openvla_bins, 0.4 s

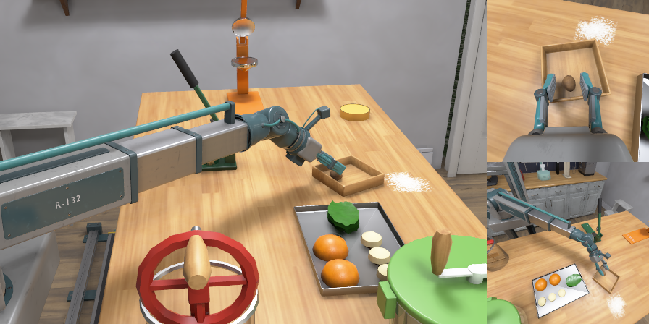R 223 5 1447, 72 41 56, 41 40 -82, 44. Camera 689, -1 -90 -44

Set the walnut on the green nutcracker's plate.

133 138 135 128 128 128 116
